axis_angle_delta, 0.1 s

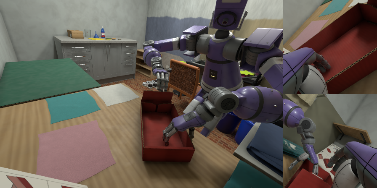R 498 -6 132, 37 54 -75, 43 62 66, 55, tips 15 11 125, 21 82 125, 4 82 125, -12 82 121. L 568 185 19, -2 1 -100, -83 56 2, 85, tips 15 3 124, 21 -97 125, 4 -97 126, -13 -97 122. Base. Camera 936 391 406, -54 -70 -46, -81 58 8

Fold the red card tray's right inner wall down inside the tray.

right position: -1.4 -2.4 -0.6; rotation: 0.75 -0.67 0.00 2.2; gripper: 5.5; thumb: 0.0 0.0 -0.1; ring: 0.0 -0.1 0.0
left position: -0.2 0.1 -0.7; rotation: 0.38 0.92 -0.04 1.5; gripper: 8.6; thumb: 0.0 -0.1 0.0; index: 0.0 -0.1 0.0; middle: 0.1 -0.2 0.1; ring: 0.0 0.0 0.0
base: 0.0 0.0 0.0
